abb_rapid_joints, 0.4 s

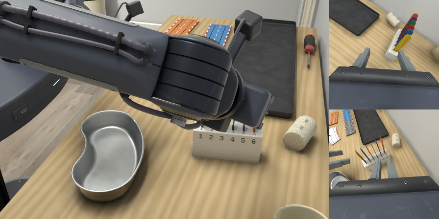R joints 24 54 30 55 11 68 -84, 658 -170 185, 19 79 -59, 95 -29 -8, 13. L joints -47 54 -2 100 -88 59 -37, 514 -45 126, 76 28 -59, 46 -87 18, 69. Torso joints 466. Camera 687 -674 494, -24 80 -54, 96 29 0
T_ROB_R: MoveAbsJ [23.8,54.0,29.6,54.7,11.3,67.6,-83.8], vmax, fine, tool0;
T_ROB_R: g_MoveTo 13.4;
T_ROB_L: MoveAbsJ [-47.5,54.4,-1.5,100.2,-87.6,59.4,-37.1], vmax, fine, tool0;
T_ROB_L: g_MoveTo 69.0;
Set_torso [465.5];

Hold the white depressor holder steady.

T_ROB_R: MoveAbsJ [22.7,60.6,32.8,47.8,11.7,71.9,-91.5], vmax, fine, tool0;
T_ROB_L: MoveAbsJ [-48.0,55.6,-2.6,102.5,-97.5,53.7,-44.4], vmax, fine, tool0;
